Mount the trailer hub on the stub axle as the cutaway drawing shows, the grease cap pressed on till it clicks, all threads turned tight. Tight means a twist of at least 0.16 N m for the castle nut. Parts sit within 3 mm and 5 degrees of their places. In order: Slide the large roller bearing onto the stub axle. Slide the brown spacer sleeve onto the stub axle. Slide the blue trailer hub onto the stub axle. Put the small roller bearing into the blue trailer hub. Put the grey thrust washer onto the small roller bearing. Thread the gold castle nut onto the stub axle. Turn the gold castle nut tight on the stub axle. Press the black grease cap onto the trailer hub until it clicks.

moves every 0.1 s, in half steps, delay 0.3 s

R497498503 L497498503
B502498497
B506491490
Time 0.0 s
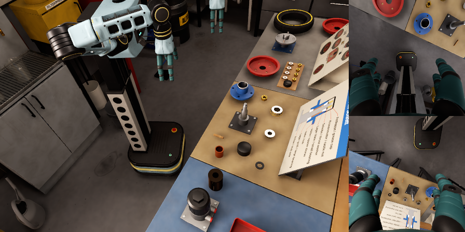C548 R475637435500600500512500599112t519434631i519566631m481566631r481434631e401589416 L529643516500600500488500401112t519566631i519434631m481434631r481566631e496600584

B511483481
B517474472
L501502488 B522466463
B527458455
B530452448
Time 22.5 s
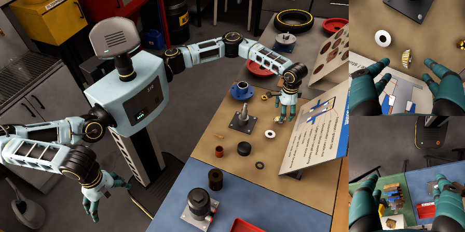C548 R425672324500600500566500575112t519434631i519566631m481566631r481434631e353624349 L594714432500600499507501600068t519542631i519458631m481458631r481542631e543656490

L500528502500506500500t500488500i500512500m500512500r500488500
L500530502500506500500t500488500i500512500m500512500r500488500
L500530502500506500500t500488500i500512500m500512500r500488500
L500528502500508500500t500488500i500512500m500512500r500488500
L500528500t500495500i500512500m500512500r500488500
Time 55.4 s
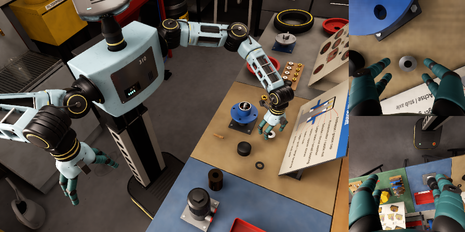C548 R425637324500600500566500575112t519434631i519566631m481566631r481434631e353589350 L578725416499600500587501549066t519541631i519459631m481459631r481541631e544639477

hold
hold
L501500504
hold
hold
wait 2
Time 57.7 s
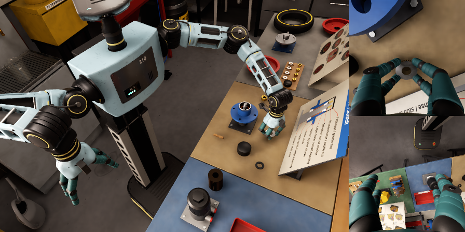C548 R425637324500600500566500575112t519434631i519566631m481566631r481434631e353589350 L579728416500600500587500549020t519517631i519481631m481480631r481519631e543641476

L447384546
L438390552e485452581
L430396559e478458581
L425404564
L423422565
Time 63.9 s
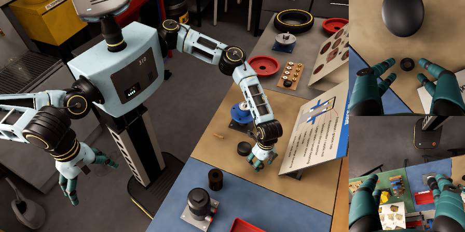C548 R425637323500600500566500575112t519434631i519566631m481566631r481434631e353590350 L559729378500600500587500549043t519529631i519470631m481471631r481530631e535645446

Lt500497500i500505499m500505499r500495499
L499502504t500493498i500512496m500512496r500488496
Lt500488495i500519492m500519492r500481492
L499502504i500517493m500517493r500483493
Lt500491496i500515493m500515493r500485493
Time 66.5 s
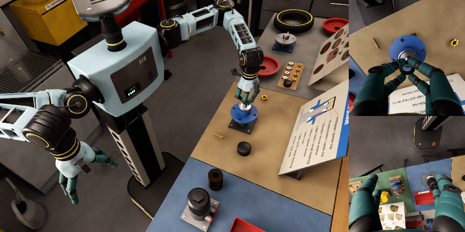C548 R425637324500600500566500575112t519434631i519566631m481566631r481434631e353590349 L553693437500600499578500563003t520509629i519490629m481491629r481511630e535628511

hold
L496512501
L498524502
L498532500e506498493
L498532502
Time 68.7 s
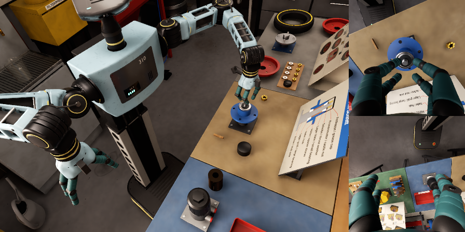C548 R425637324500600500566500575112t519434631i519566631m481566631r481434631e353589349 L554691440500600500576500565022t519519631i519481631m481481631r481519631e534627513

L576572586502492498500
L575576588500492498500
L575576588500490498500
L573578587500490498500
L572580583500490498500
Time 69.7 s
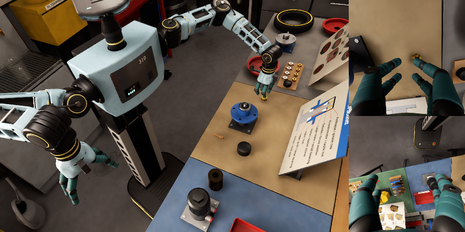C548 R425637324500600500566500575112t519434631i519566631m481566631r481434631e353589349 L583718471499600500567501575022t519520631i519481631m481481631r481519631e530630517

hold
hold
hold
hold
hold
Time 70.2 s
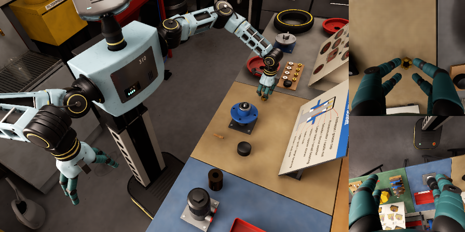C548 R425637324500600500566500575112t519434631i519566631m481566631r481434631e353589349 L587725476500600500566500576022t519520631i519481631m481481631r481519631e532632514

hold
L497498497
hold
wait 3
L498516502t500495500i500505500m500506500r500495500
L498530502
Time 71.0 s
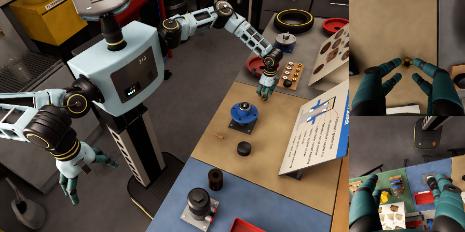C548 R425637324500600500566500575112t519434631i519566631m481566631r481434631e353589349 L587725475500600500566500575022t519520631i519481631m481481631r481519631e532632514

L498536502t500495500i500505500r500494500
L498528502t500495500i500505500m500506500r500494500
L498518502t500495500i500505500m500506500r500494500
Lt500495500i500505500m500506500r500494500
Lt500495500i500505500m500506500r500494500
Lt500495500i500505500m500505500r500494500
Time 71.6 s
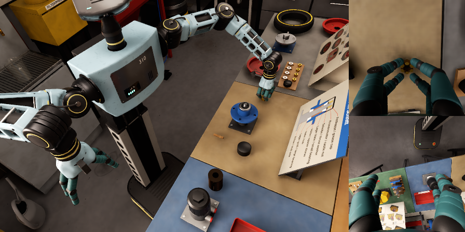C548 R425637324500600500566500575112t519434631i519566631m481566631r481434631e353589349 L587730475500600500566500576011t519514631i519487631m481487631r481513631e533634512

Lt500495500i500500499r500499500
Lt500497498i500505497m500506497r500494497
Lt500495496i500510495m500511494r500490494
Lt500493496i500514494m500514493r500486493
L495484497500498500500m500513493
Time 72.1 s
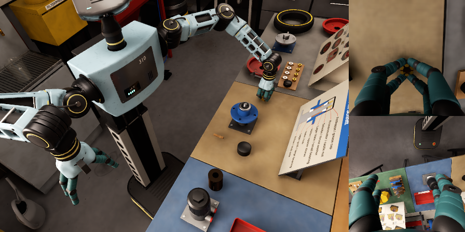C548 R425637324500600500566500575112t519434631i519566631m481566631r481434631e353589349 L587731475500600500566500576001t519508632i519491632m481492632r481508632e534634512

L490460492500494500500t499495498i500510496m500508496r500491496
L478432477500490500500t499496498i500508497m500505497r500493497
L462410459500482500500i500509496m500506497
L447398444500478500500t499495497i500510495m500508496r500491496
L435396431500474500500t499494497i500512494m500509495r500490495
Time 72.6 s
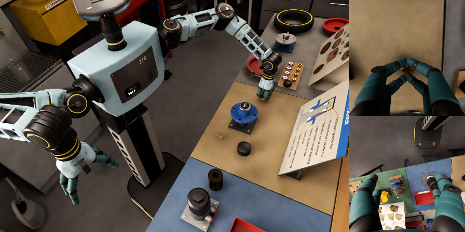C548 R425637324500600500566500575112t519434631i519566631m481566631r481434631e353589349 L586729475500600500565500576000t519507630i519493630m481497630r481505630e533634513

L429400423500472502500t499493497m500510495
L425404419500472502500
L422410416500472502500
L418412413500472502500
L417422412500472502500
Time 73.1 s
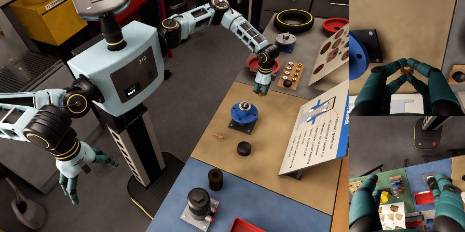C548 R425637324500600500566500575112t519434631i519566631m481566631r481434631e353589349 L576710464501600500552499585000t519507630i519493630m481496630r481504630e529629519

Re500500500 L415436410500472502500e528488465
L425464422500476502500
L445498443500482502500
L466518468500488502500
L483518486
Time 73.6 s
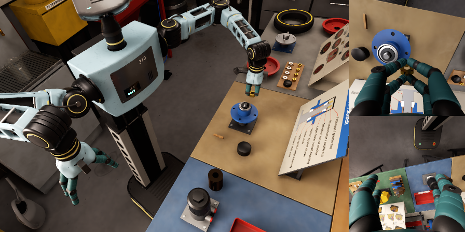C548 R425637324500600500566500575112t519434631i519566631m481566631r481434631e353589349 L560693446501600500534500594000t519507630i519493630m481496630r481504630e531628516

hold
Lt499496498i500508497m500506497r500494497
hold
L498498500
L498500500r500493497
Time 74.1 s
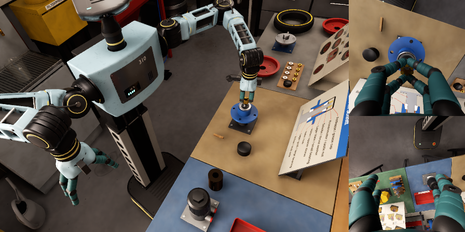C548 R425637324500600500566500575112t519434631i519566631m481566631r481434631e353589349 L553694438500600500526500597000t519507630i519493630m481496630r481504630e534627512

L500510500
L500520500
L500524502
L498520502
L498512502500504500500
L500506502500512500500
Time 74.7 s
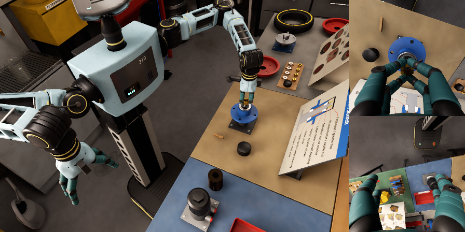C548 R425637324500600500566500575112t519434631i519566631m481566631r481434631e353589349 L553695438500600500526500597000t519507630i519493631m481496630r481505630e535627511

L498502500500538500500
L498502500500566500500t499494498i500510496m500508497r500491496
L498502500500602500500i500511495m500509496r500490495
L500502502500630500500t499493497m500509495
L500502502500646500500m500509495r500489495
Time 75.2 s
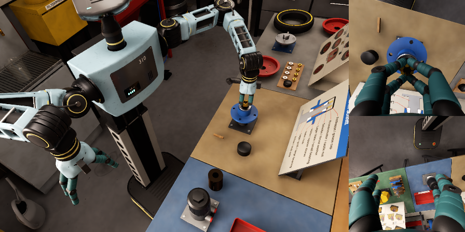C548 R425637324500600500566500575112t519434631i519566631m481566631r481434631e353589349 L553698438500600500533500595000t519507630i519493631m481496630r481505630e535628511

L500502502500652500500
L500502502500654500500e502496498
L500502502498656500500
L500502500498656500500
L500502500498656498500
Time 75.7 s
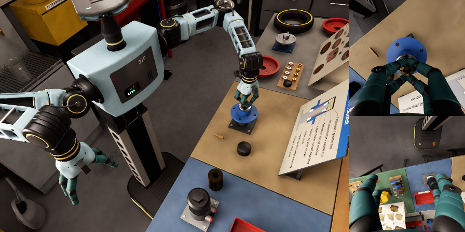C548 R425637324500600500566500575112t519434631i519566631m481566631r481434631e353589349 L552698438499600500593500536000t519507630i519493630m481497630r481505630e535628511

L500502500500654498500
L502502500500654500500
L502502500500654500500
L502502500500656500500e502496500
L502502500498656500500
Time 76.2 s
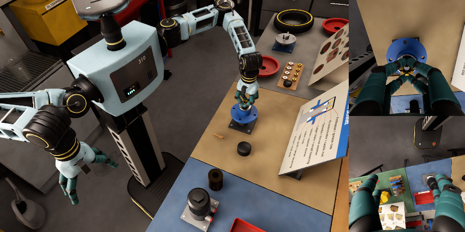C548 R425637324500600500566500575112t519434631i519566631m481566631r481434631e353589349 L552698438500600500574500432000t519506630i519493631m481496630r481504630e535628511

L502502500498656500500
L502502500498654500500
L502502498500654500500
L502502498500654500500
L502502498500656500500e502496498
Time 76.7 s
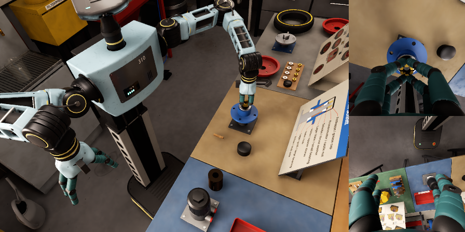C548 R425637324500600500566500575112t519434631i519566631m481566631r481434631e353589349 L552698438500600500473500404000t519506630i519493631m481496630r481504630e535628511

L500502498500656500500
L500502498500656500500
L500502498500654500500
L500502498500654500500
L500502498500654500500
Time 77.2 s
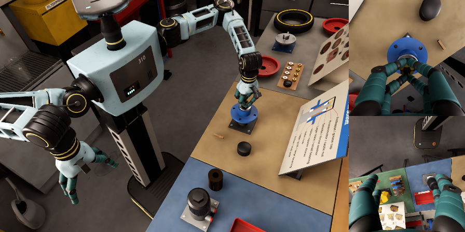C548 R425637324500600500566500575112t519434631i519566631m481566631r481434631e353589349 L552698438500600500402500481000t519506630i519493630m481496630r481504630e535628511

L498502498500648500500
L498502498500606500500
L498500498500560500500
hold
hold
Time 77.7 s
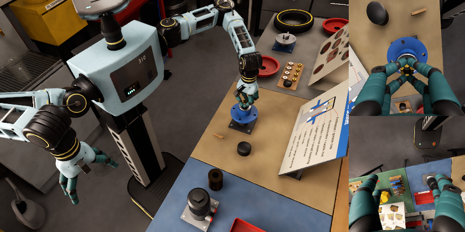C548 R425637324500600500566500575112t519434631i519566631m481566631r481434631e353589349 L553698438501600500438501578000t519507630i519493630m481497630r481504630e535628511

hold
hold
L498498500
hold
hold
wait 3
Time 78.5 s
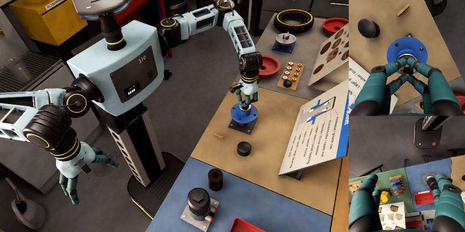C548 R425637324500600500566500575112t519434631i519566631m481566631r481434631e353589349 L553698438500600500460500592000t519507630i519493630m481497630r481505630e535628511

Lm500509495r500490495
Lm500508495r500491495
Lm500507496r500492495
L498500500t500498499i500506497m500500498r500499497
L498502500500496500500t500505500i500496499m500490500r500509500
L498502500502486500500t499509501i500491501m500483502r500515502
L498500500502466500500t499509501i500490501m500483502r500515502
L498500502500426500500t499507501i500491501m500489501
L498498502500386500500t500503500i500496500m500497500r500503500
L498498502500358500500i500499500m500501500
L498498502500348500500t500499500r500498500
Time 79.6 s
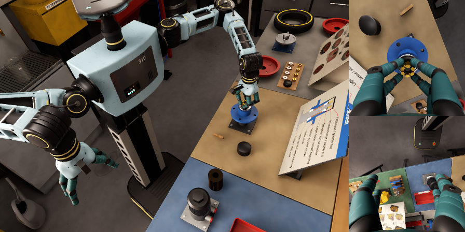C548 R425637324500600500566500575112t519434631i519566631m481566631r481434631e353589349 L553699438500600500450500587014t518516631i519485631m481482631r481518631e535628511

L498500502500346500500m500502500r500498500
L498500502500344498500r500498500
L500498502500344498500
L500498502500344498500m500501500r500499500e502496498
L498500502498344500500r500499500
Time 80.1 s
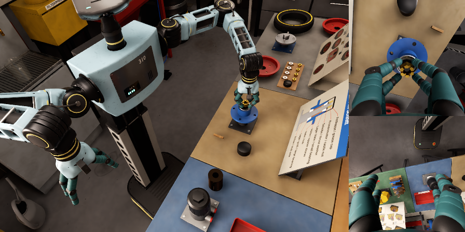C548 R425637324500600500566500575112t519434631i519566631m481566631r481434631e353589349 L552699438500600500400499504017t518517631i519483631m481481631r481519631e535629511

L498500502498344500500m500502500r500499500
L498498502500344500500r500499500
L498498502500344500500
L498498502500344500500
L498498502500344500500
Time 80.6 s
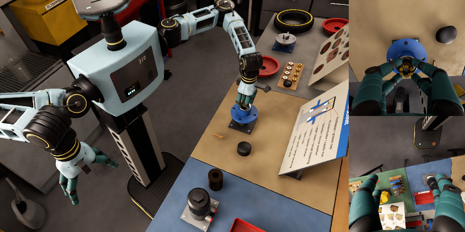C548 R425637324500600500566500575112t519434631i519566631m481566631r481434631e353589349 L553699438500600500453500412017t518516631i519483631m481483631r481517631e535629511

L498500502500344500500
L500500502500344500500e503496497
L500500500500344500500
L498498500500344500500
L498498502502344500500
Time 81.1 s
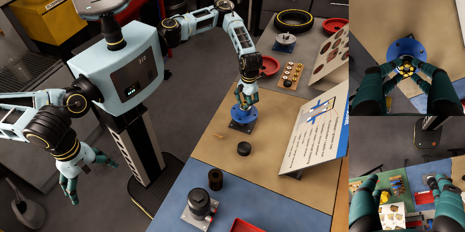C548 R425637324500600500566500575112t519434631i519566631m481566631r481434631e353589349 L552698438500600500559500419017t518516631i519483631m481484630r481517631e534629511

L498498502500344500500
L498500502500344500500
L498498502500344500500
L498498502500344500500
L500498502500356500500
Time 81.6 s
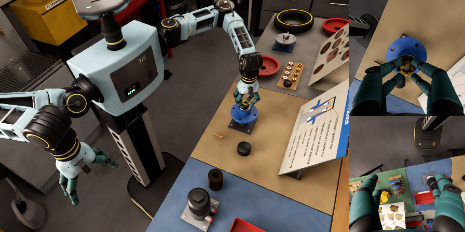C548 R425637324500600500566500575112t519434631i519566631m481566631r481434631e353589349 L552698438500600500598500518017t518516631i519483631m481484630r481517631e535629511

L500500502500398500500e502496498
hold
hold
hold
L498498502
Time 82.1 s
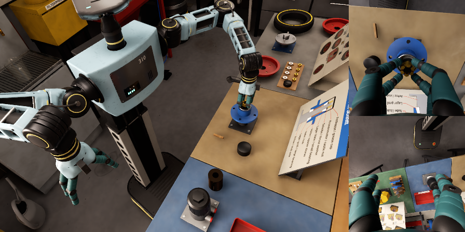C548 R425637324500600500566500575112t519434631i519566631m481566631r481434631e353589349 L552698438500600500541500591017t518516631i519483631m481484630r481517631e535629511

Lt500499500r500499500
Lt500495500i500504500m500504500r500495500
hold
L498500500500508500500t500495500i500504500r500495500
L498500500500520500500t500495500i500504500m500504500r500495500
L498500502500554500500t501500500i500504500r500495500
L500498502500596500500t500501500i500504500m500504501r500495500
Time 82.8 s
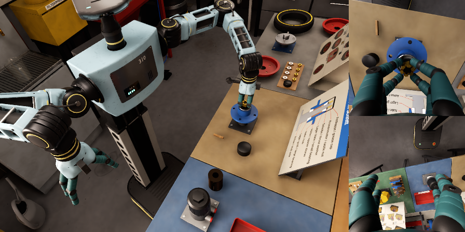C548 R425637324500600500566500575112t519434631i519566631m481566631r481434631e353589349 L552698438500600500537500593011t518513631i519486631m481486631r481514631e535629511

L500500502500630500500i500504500m500504501r500495500
L498498500500648500500i500504500m500504500r500499500
L498498500500654500500i500499500m500505500
L498500502500656500500t500496499i500505498m500505498r500493497
L500500502500656500500t500492497i500511495m500509495r500487494e502494500
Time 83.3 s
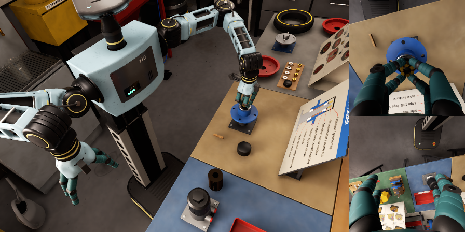C548 R425637324500600500566500575112t519434631i519566631m481566631r481434631e353589349 L553698438500600500574500567006t519512631i519490631m481491631r481509632e535629511

L500500500500656500500t500490496i500515493m500512493r500483492
L500498500500656500500
L498498500498656500500
L498498500498656500500
L498498500500656500500
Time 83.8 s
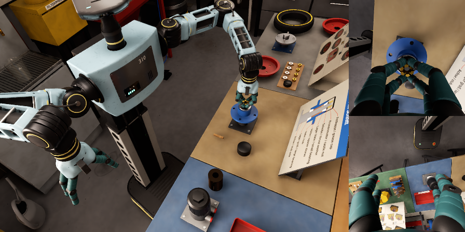C548 R425637324500600500566500575112t519434631i519566631m481566631r481434631e353589349 L552699438500600500593500463000t519508630i519492631m481495630r481507631e535629511

L500498500500656500500
L500498500500656500500
L500498500500656500500
L500498500498656500500e502492500
L500498500498656500500
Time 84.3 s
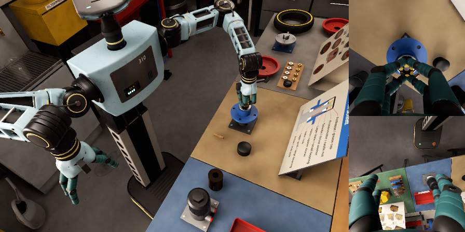C548 R425637324500600500566500575112t519434631i519566631m481566631r481434631e353589349 L552699438500600500507500400000t519507629i519492631m481496630r481505630e535629511

L500498500500656500500
L498498498500656500500
L498498498500656500500
L498498498500656500500
L498498498500656500500
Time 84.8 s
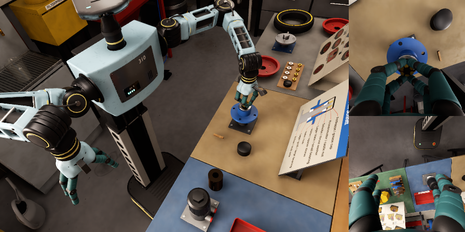C548 R425637324500600500566500575112t519434631i519566631m481566631r481434631e353589349 L552699438500600500413500450000t519507629i519492630m481496630r481505630e535628511

L498498498500656500500
L498498498500656500500
L496496499500626500500
L496496499500578500500
hold
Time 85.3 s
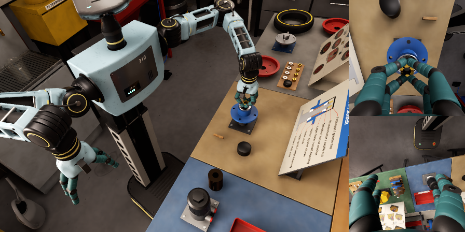C548 R425637324500600500566500575112t519434631i519566631m481566631r481434631e353589349 L553699438500600500417500556000t519507629i519493630m481496629r481505630e535629511

hold
hold
hold
Lr500488493
L496496499500496500500t499499499i500506497m500504498r500494496
